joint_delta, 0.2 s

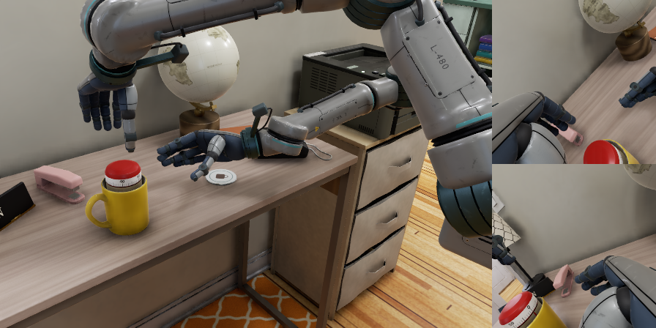R joints 85 10 81 86 -4 35 -23, 584 265 99, 9 95 -30, 100 -9 1, 93, tips 15 -10 122, 21 103 119, 4 105 123, -13 105 119, -28 102 98. L joints 141 -9 -48 84 -130 75 80, 596 376 194, -1 0 -100, -95 31 1, 80, tips 15 0 122, 21 -95 122, 4 -96 123, -12 -96 120, -28 -95 102. Torso joints 647. Camera 6 740 498, 57 -67 -47, -75 -66 4

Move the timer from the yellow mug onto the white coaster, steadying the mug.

R452464524448451490521500t500500500i500500500r500500500 L485499509499520482496499t500500500i500500500m500500500r500500500l500499500 T499
